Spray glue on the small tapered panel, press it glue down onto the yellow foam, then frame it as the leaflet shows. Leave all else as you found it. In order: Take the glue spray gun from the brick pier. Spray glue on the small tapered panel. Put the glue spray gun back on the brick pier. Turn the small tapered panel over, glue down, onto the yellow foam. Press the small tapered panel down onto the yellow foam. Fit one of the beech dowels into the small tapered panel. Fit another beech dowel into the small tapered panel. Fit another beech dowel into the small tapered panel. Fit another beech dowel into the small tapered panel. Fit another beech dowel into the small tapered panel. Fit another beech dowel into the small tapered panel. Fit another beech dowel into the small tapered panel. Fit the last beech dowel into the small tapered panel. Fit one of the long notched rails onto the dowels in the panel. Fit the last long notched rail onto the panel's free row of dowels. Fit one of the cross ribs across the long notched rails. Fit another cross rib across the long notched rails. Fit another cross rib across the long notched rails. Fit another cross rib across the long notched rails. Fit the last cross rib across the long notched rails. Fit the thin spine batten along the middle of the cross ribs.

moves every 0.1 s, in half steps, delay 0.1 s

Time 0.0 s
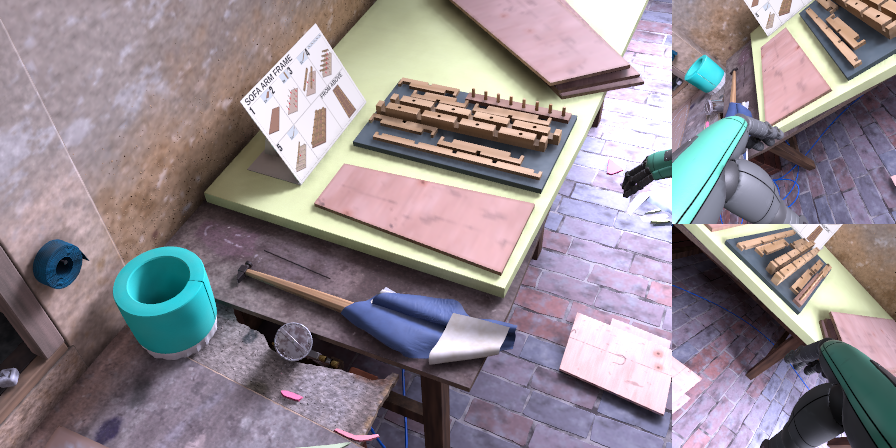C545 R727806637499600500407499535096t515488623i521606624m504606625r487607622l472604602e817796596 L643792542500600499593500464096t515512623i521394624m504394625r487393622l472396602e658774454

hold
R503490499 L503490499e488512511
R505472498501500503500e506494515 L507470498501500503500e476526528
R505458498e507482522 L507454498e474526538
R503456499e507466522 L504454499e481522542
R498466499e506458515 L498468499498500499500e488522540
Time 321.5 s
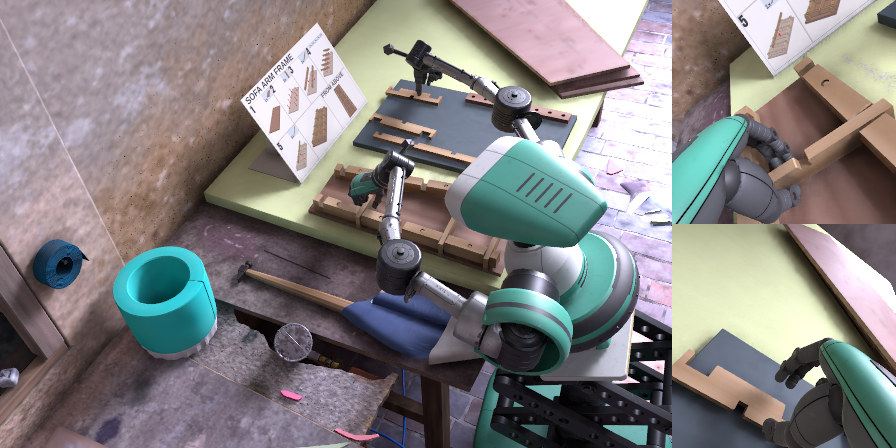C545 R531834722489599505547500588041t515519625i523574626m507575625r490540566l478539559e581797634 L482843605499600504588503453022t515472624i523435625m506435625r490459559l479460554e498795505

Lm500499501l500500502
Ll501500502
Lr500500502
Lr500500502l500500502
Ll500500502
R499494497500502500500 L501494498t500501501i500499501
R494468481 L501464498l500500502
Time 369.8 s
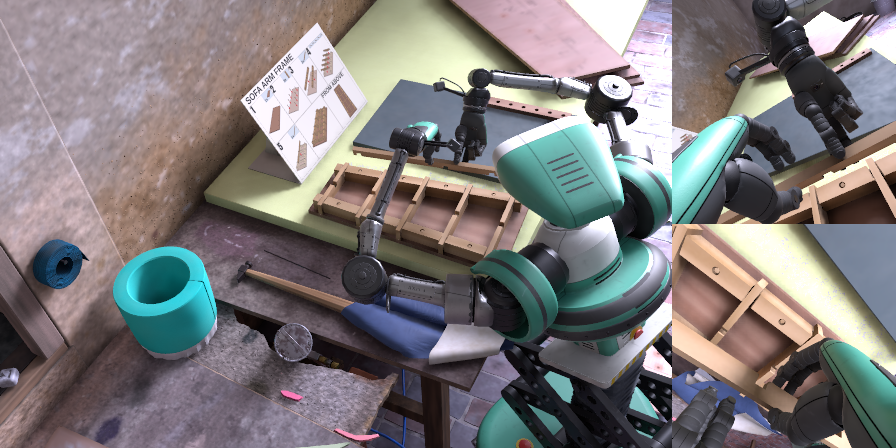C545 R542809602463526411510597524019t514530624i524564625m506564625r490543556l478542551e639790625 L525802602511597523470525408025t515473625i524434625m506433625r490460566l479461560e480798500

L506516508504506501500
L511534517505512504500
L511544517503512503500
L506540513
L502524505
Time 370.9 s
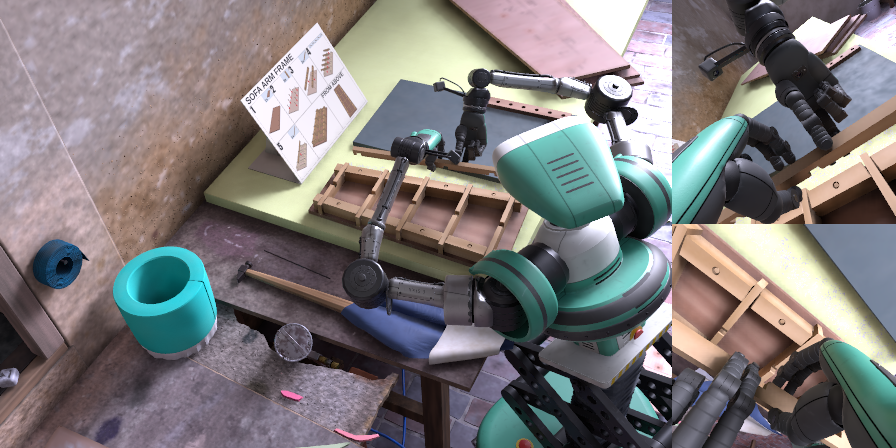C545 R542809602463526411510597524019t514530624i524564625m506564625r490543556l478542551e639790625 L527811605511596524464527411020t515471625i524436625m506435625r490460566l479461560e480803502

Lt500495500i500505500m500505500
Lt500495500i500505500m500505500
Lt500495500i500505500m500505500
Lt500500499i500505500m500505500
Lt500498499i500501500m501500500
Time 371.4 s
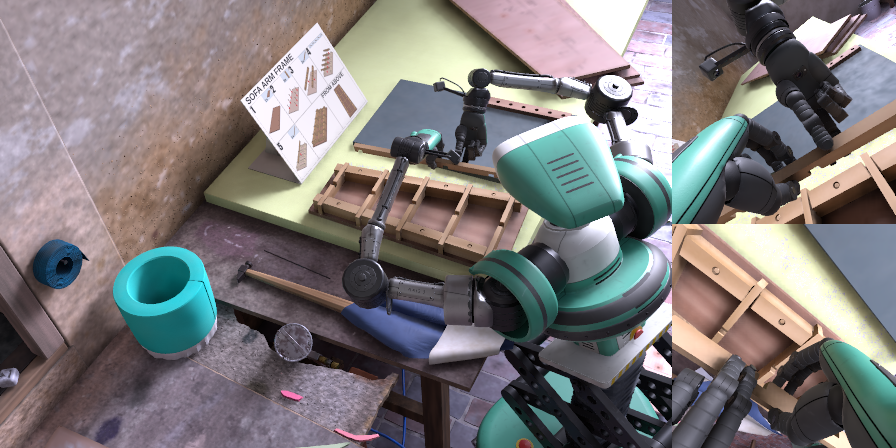C545 R542809602463526411510597524019t514530624i524564625m506565625r490543556l478542551e639790625 L527811606511596524464527411010t515467625i524442626m506441626r490460566l479461560e480803502

Lt501491498i499503499m500502499r500500499l500500499
Lt501484496i499505498m500503498r500500497l500500497
Lt501481494i498508497m499507497l501500497
Lt501483494r500500497
Lt502483494i498509496m499508496r500500497l501499497
hold
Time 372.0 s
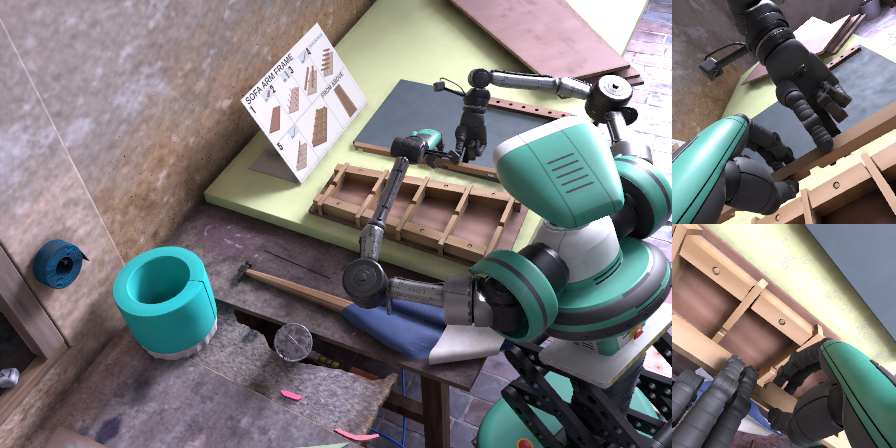C545 R542809602463526411510597524019t514530624i524564625m506565625r490543556l478542551e639790625 L527811606511596524464527411007t515464624i524443625m506442625r490460562l479461555e480803502

Lr500500497
Rt501511497i499493498m500495498 Li498509497m500508497r500500497l500500498
Rt500504499i500498499m500498499
Rt500499500i500501500m500501500 Lr500499498l500500498
Rt500499500i500501500m500501500
Rt500498500i500502500m500502500
Rt500498500i500502500m500502500 Lr499499499l500499499
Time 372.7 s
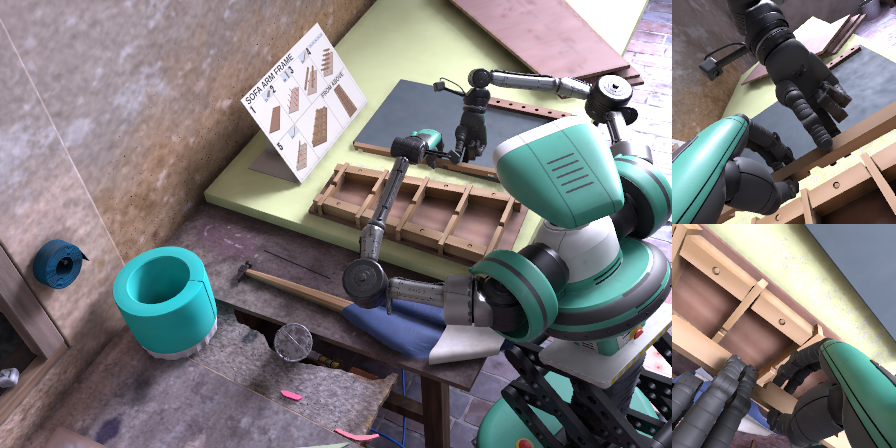C545 R542809602463526411510597524023t514528624i524566625m506567625r490543556l478542551e639790625 L527811606511596524464527411007t515464625i524443626m506442625r491459558l479460552e480803502

Rt500497500i500503500m500503500
hold
Ri500501500 Lr500499499l500499499
hold
Rt500499500r500499502l500499501
Rt501499500r500498506l500499503
Rr500499505l500499503
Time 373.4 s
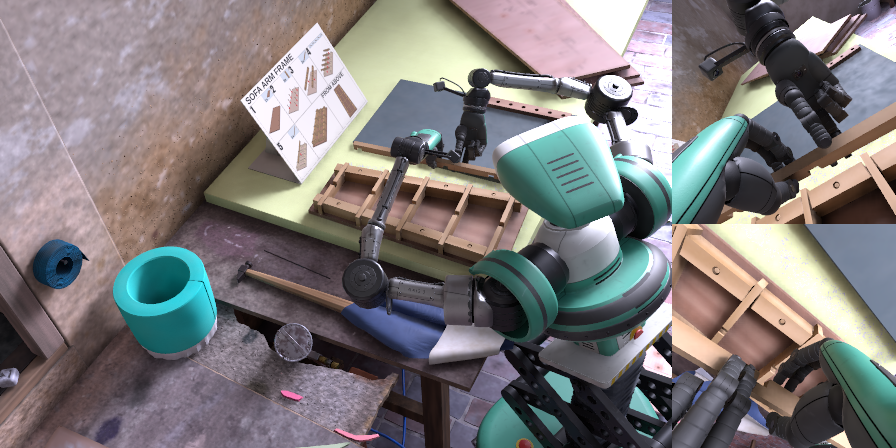C545 R542809602463526411510597524029t514525624i524569625m506569625r490542557l478541552e639790625 L527811606511596524464527411007t515464625i523443626m506442625r490458556l478458551e480803502

Rt501499500r500499503l501498506
Rr500498504l500499503
R505496504l500500503 L496500492
R528488531506498500500l500500502 L481512464498500499500
R552478558515494499500r500500502l501499502 L459526440496500501500
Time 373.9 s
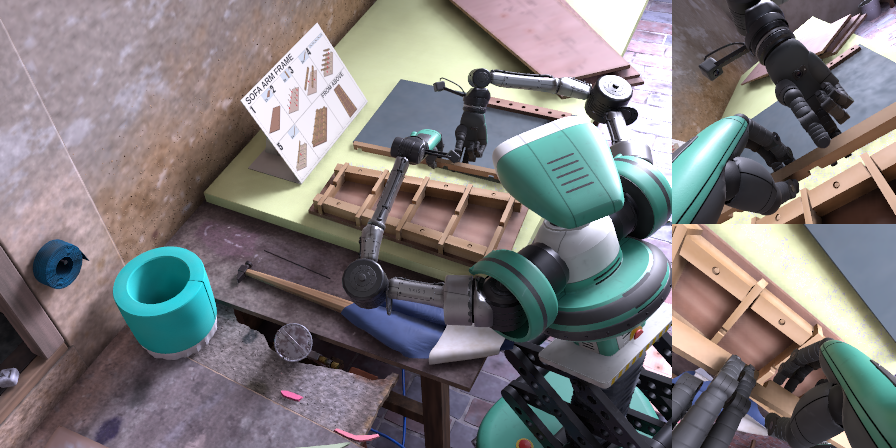C545 R543809603463526411510597524030t515524624i524569625m506569625r490539564l478540557e641790625 L527812604511596524464527411007t515464625i524443626m506442625r490458556l478458551e479804499

R563472564529488495500l501500501 L438538458484502505500
R559472556542484495500l501500501 L424548495471506509500e501496509
R556474553549482494500r500501501e521464488 L421556521467506510500e507490541
R558476554551482494500 L429558528469506510500
R557472549551482494500 L456554519480504508500
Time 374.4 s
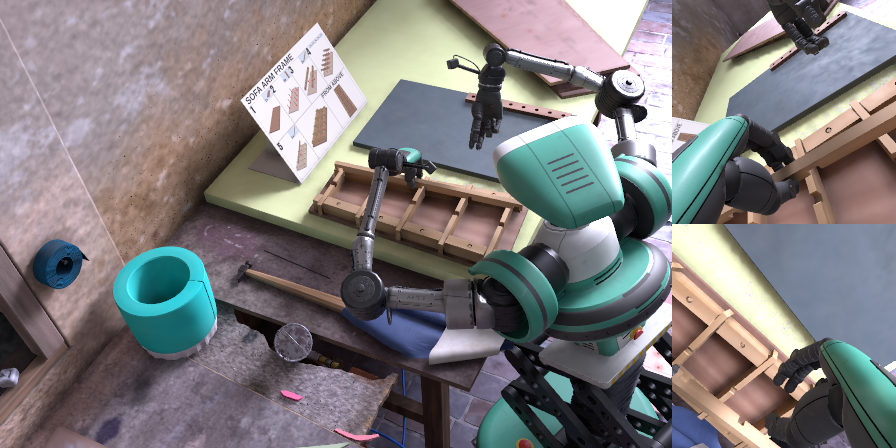C545 R558804619475554420508584554030t515524624i524569625m506570625r490540566l479539559e647783623 L509824599506600505460507409007t515464625i523443626m506442625r490458556l478458551e479805500

R558474547551482494500 L482548509
R556474547551482494500 L496530501
R558476547551480494500
R558476547551480494500
R558476545551482494500e546494484
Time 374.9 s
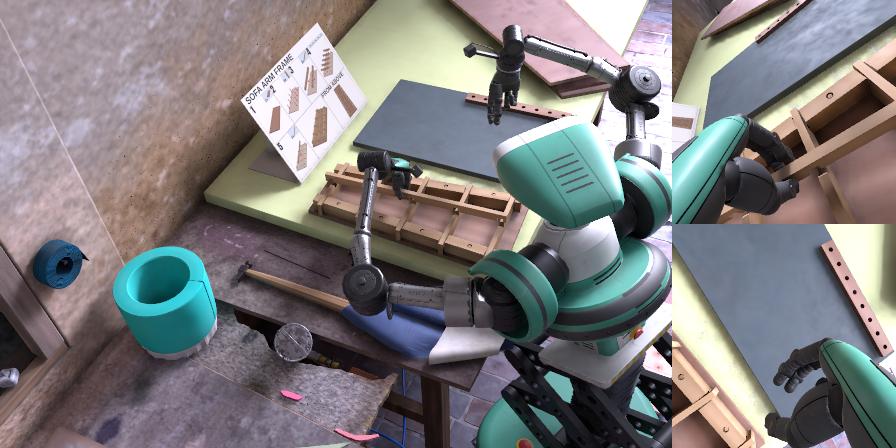C545 R574799632489585449500551586030t515524624i524569625m506570625r490540566l479539559e656781620 L505832601503600499459500409007t515464625i523443626m506442625r490458556l478458551e480807501

R558478545551482494500
R558478545551482494500
R558478545551482494500
R554482540548484495500
R534488524531490496500
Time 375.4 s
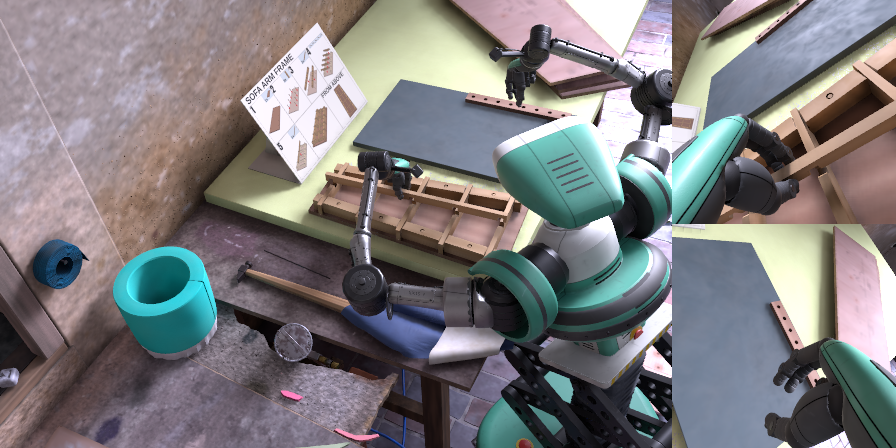C545 R589794646498600491486509599030t515524624i524569625m506570625r490540566l479539559e670784615 L505832601503600499459500409007t515464625i523443626m506442625r490458556l478458551e480807501

R514496509511496498500
hold
R498500499
hold
hold
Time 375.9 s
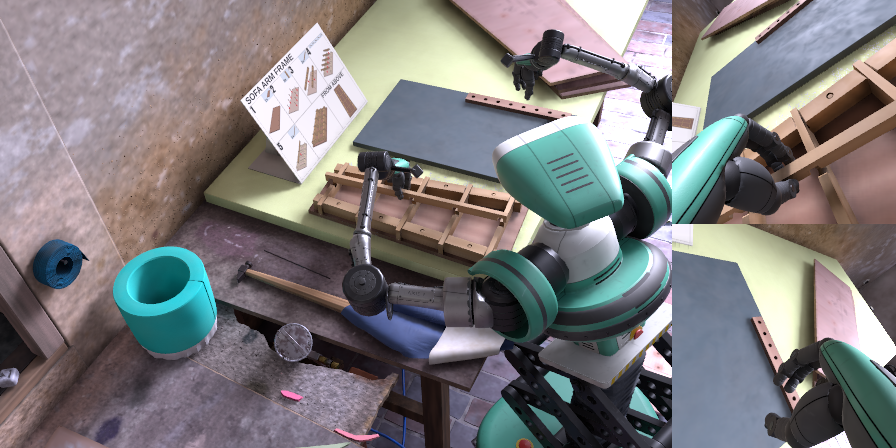C545 R592793649500600500483500599030t515524624i524569625m506570625r490540566l479539559e671785615 L505832601503600499459500409007t515464625i523443626m506442625r490458556l478458551e480807501

L503508499501502498500
L503518497
L501524496503502499500
L501522498
L500512500
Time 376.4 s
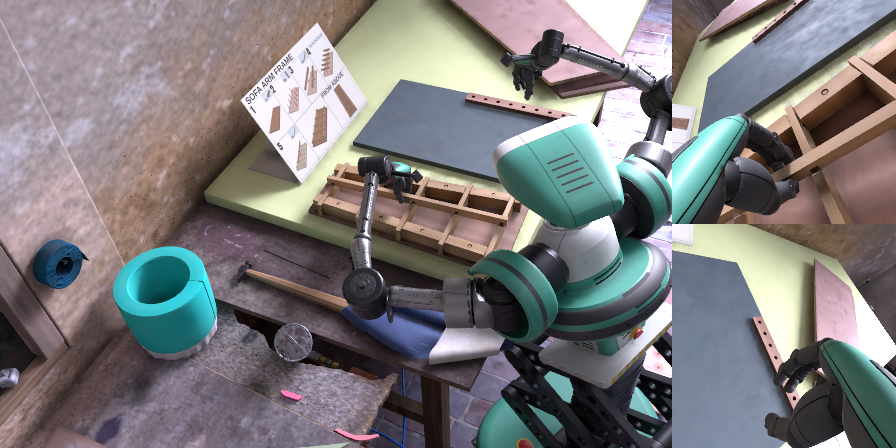C545 R592793649500600500483500599030t515524624i524569625m506570625r490540566l479539559e671785615 L505837601504600500458502409007t515464625i523443626m506442625r490458556l478458551e479810499

hold
hold
hold
L501502498
L500506500
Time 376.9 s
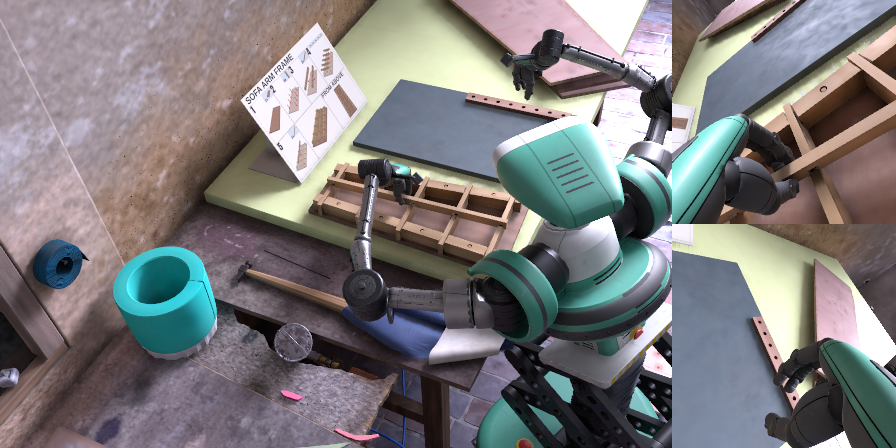C545 R592793649500600500483500599030t515524624i524569625m506570625r490540566l479539559e671785615 L505838601504600500457502410007t515464625i523443626m506442625r490458556l478458551e479810499

L500506500
L497504501
L498502499
L501500496
L503500497
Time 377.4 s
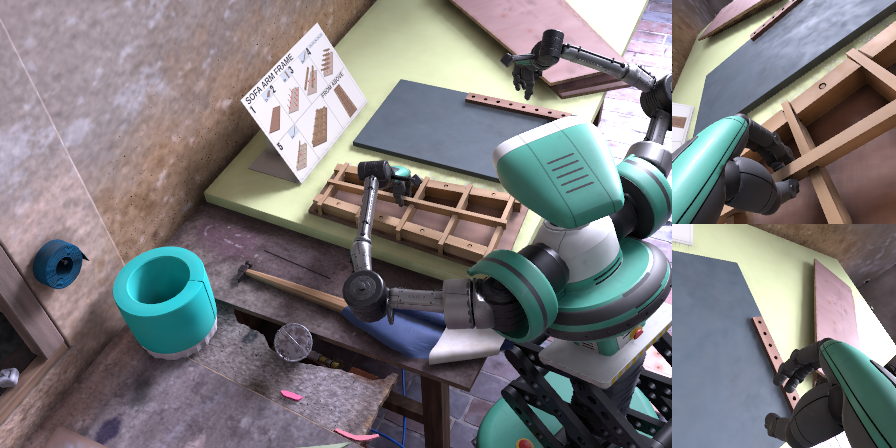C545 R592793649500600500483500599030t515524624i524569625m506570625r490540566l479539559e671785615 L505839601504600500457502410007t515464625i523443626m506442625r490458556l478458551e479811499

L504500499
L504500501
L501500503
hold
L498500499
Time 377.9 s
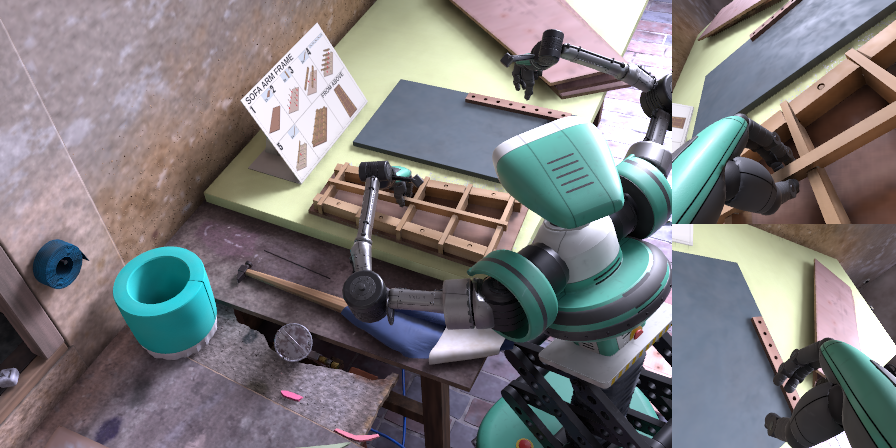C545 R592793649500600500483500599030t515524624i524569625m506570625r490540566l479539559e671785615 L505839601504600500457502410007t515464625i523443626m506442625r490458556l478458551e480811499

L498502499
L501502498
hold
hold
hold
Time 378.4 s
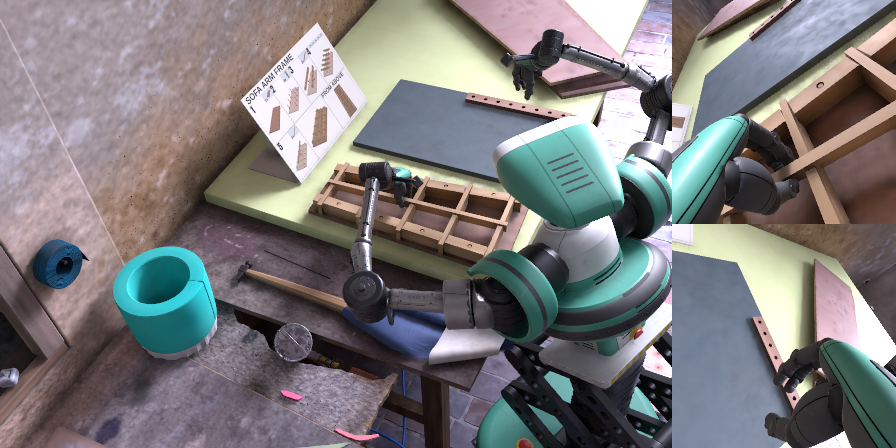C545 R592793649500600500483500599030t515524624i524569625m506570625r490540566l479539559e671785615 L505840601504600500457502410007t515464625i523443626m506442625r490458556l478458551e480811499

L500508500
L500514500
L500512500498500499500
hold
hold
hold
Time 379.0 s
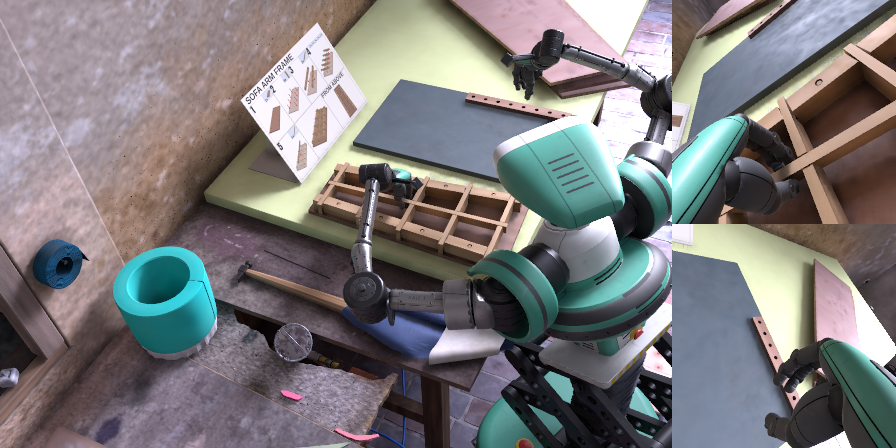C545 R592793648500600500483500599030t515524624i524569625m506570625r490540566l479539559e671785615 L505841601504600500458502409008t515465625i524442626m506442625r490458556l478458551e480812499

Lt501492498i500504499m500504498
Lt499500500i500501500m500501500
Lt500501500i500499500m500499500
Lt500501500i499498500m500498500
Lt500501500i500497500m500497500
Lt500502500i500497500m500497500
Lt500508499i500493500m500493500r500501504l500501503
Lt500506500m500495500
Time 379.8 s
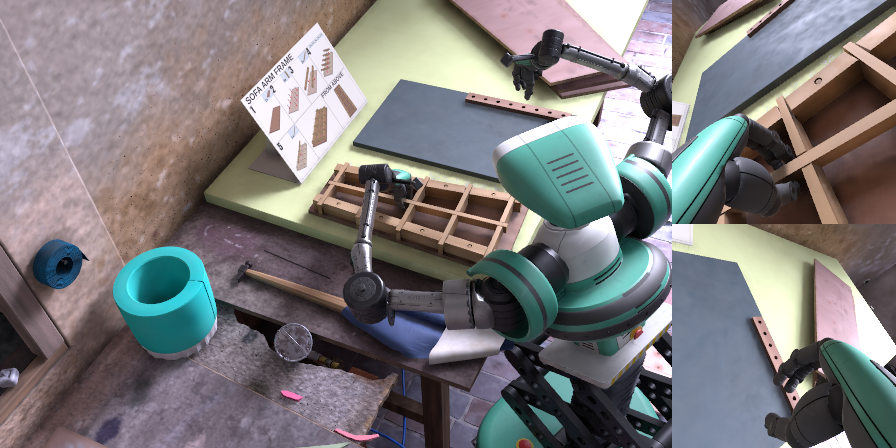C545 R592793649500600500483500599030t515524624i524569625m506570625r490540566l479539559e671785615 L505842601504600500457501409014t515468625i524439626m506438625r490458556l478458551e480812499

Lr500503505l501502506
Lt500501500r500501505
Lr500500504l500500503
Lr500499503l500500502
Lr500500502l500500502
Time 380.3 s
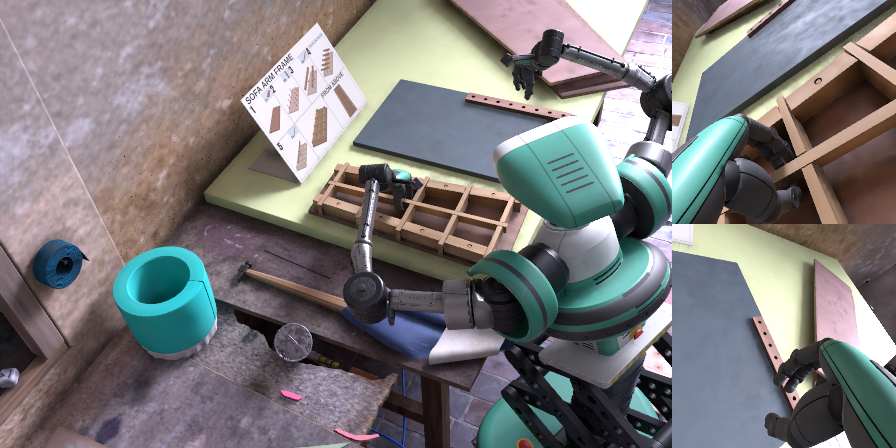C545 R592793649500600500483500599030t515524624i524569625m506570625r490540566l479539559e671785615 L505842601504600500457501409024t515473625i523433626m506434625r490460564l478460557e480812499

Lr500500502
hold
L501480498e498486499
L501448498e498472506
L501422496
L504416489
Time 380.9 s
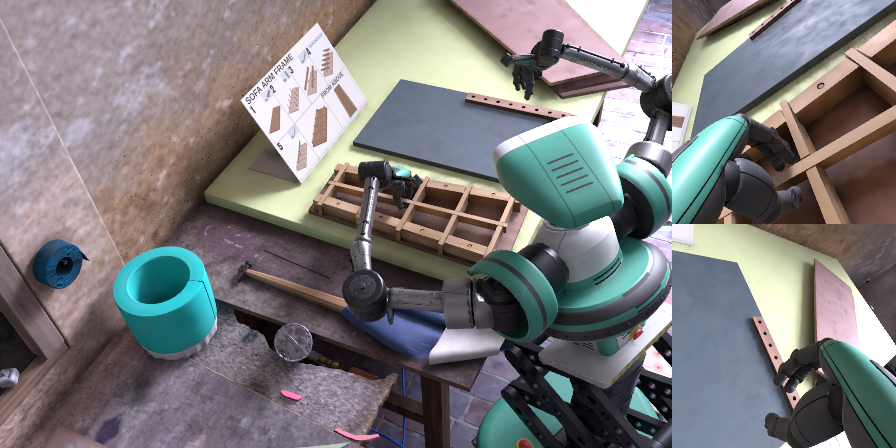C545 R592793649500600500483500599030t515524624i524569625m506570625r490540566l479539559e671785615 L505835601504600500458501409024t515473624i523433626m506434625r490460566l478461559e479807500

L507418475
L511422457
L513424443
L516426434e495470460
L518428428e495472458
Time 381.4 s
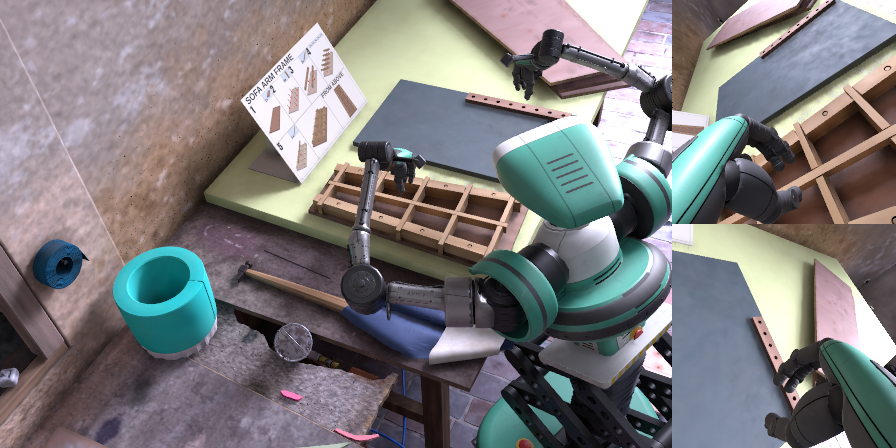C545 R592793649500600500483500599030t515524624i524569625m506570625r490540566l479539559e671785615 L507815591504600500458502409024t515473624i523433626m506434625r490460566l478461559e478800494

L519428426e497472459
L517430427e498476461
L517428427e500474462
L513444443
L508472471
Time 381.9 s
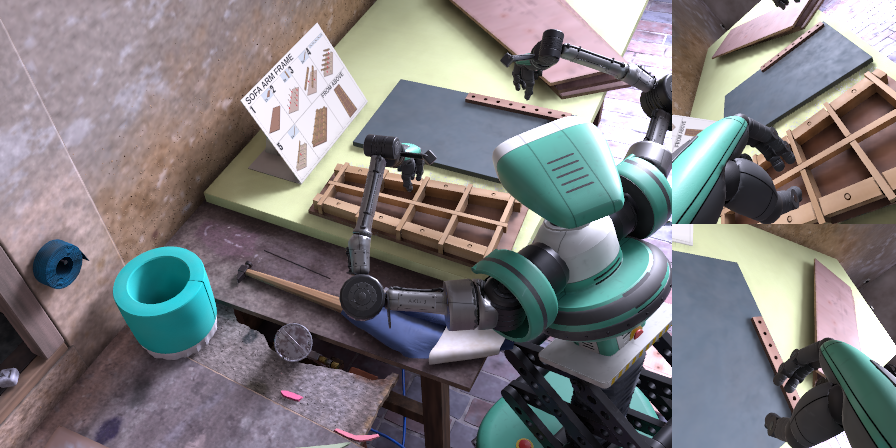C545 R592793649500600500483500599030t515524624i524569625m506570625r490540566l479539559e671785615 L512796572504600500458502409024t515473624i523433626m506434625r490460566l478461559e478794484

hold
hold
hold
B496499500
B485495499
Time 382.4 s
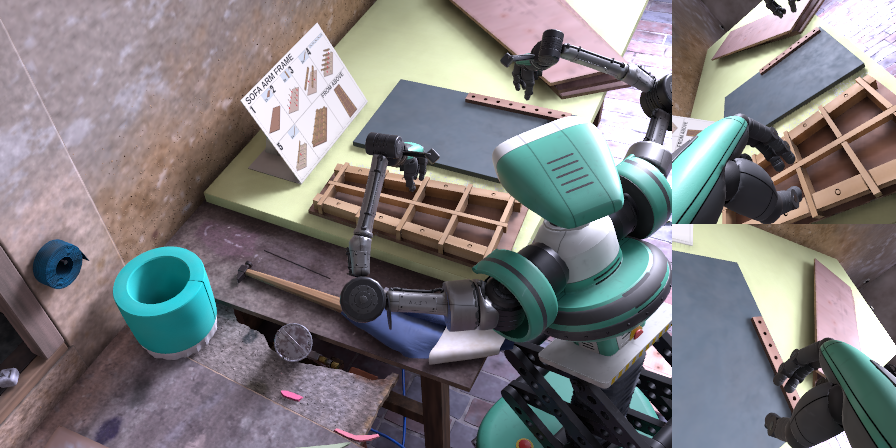C545 R592793649500600500483500599030t515524624i524569625m506570625r490540566l479539559e671785614 L512794570504600500458501409024t515473624i523433626m506434625r490460566l478461559e478794484

B471491499
L510492495501500503500 B458487499
B449484499
B445482499
B448484499
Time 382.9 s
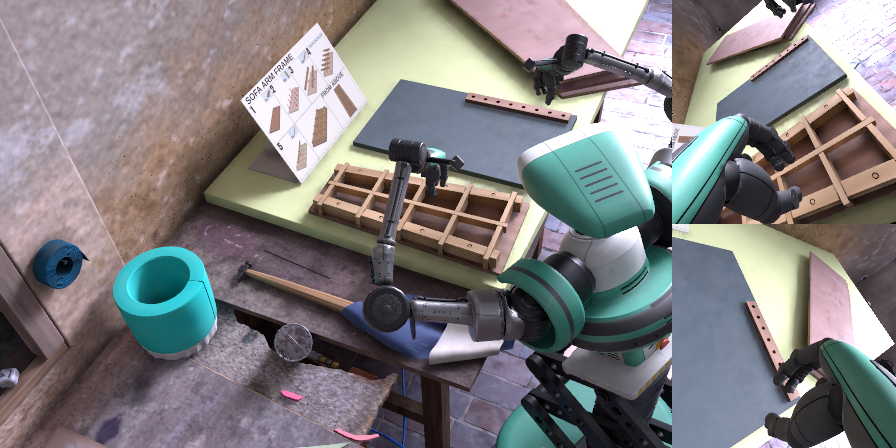C545 R610793637500600500484500599030t515524624i524569625m506570625r490540566l479539559e691785602 L530794560503600500457501410024t515473624i523433626m506434625r490460566l478461559e498794472

B457486500
B469490500
B484495500
hold
hold
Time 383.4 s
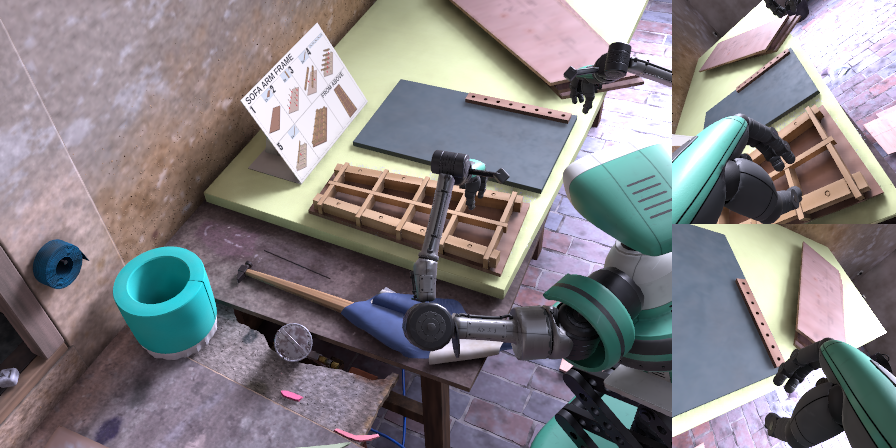C545 R625793627499600500484500599030t515524624i524569625m506570625r490540566l479539559e703785594 L545794550503600500457501410024t515473624i523433626m506434625r490460566l478461559e509794464

hold
hold
R503498497 L503498497
hold
L497502501
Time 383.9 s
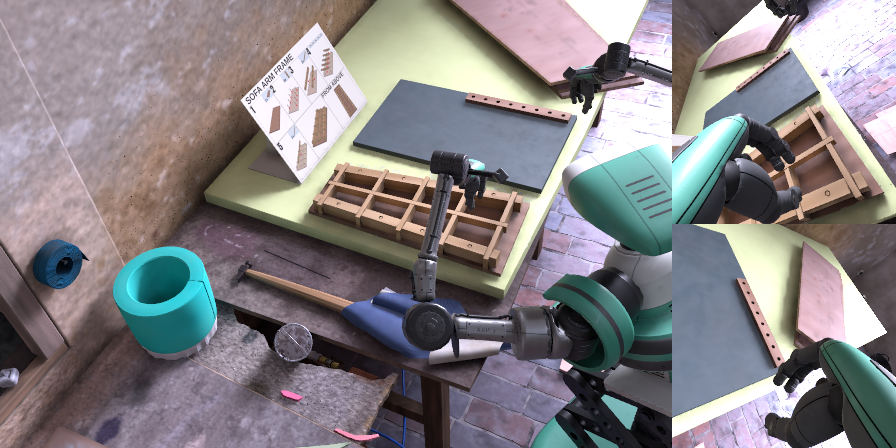C545 R625793628500600500484500599030t515524624i524569625m506570625r490540566l479539559e703785594 L544794550503600500457501410024t515473624i523433626m506434625r490460566l478461559e509794464

hold
hold
hold
hold
hold
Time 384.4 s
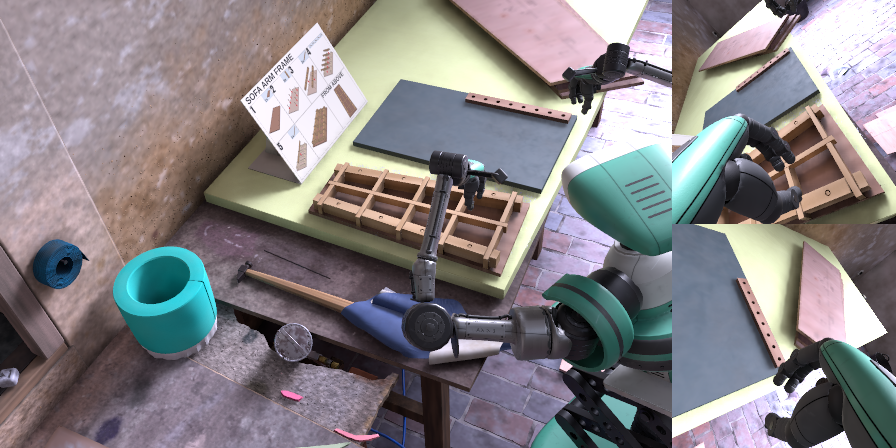C545 R624793628500600500484500599030t515524624i524569625m506570625r490540566l479539559e703785594 L544794550503600500457501410024t515473624i523433626m506434625r490460566l478461559e509794464

hold
hold
hold
hold
hold
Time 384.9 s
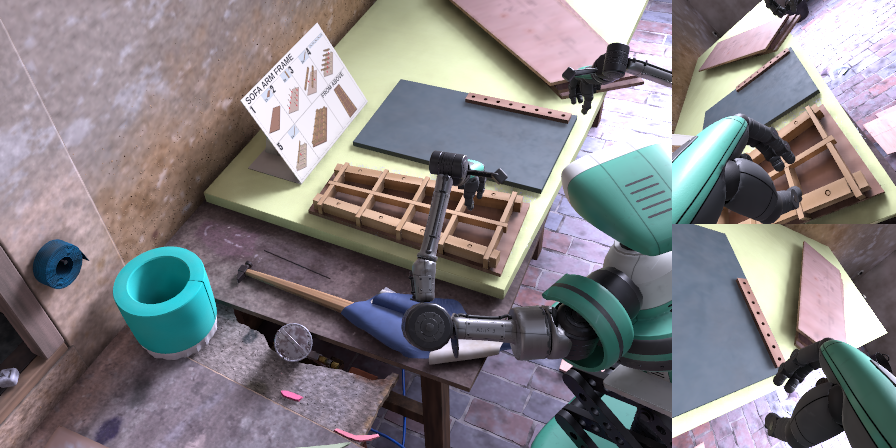C545 R624794628500600500484500599030t515524624i524569625m506570625r490540566l479539559e703785594 L544794550503600500457501410024t515473624i523433626m506434625r490460566l478461559e509794464

done
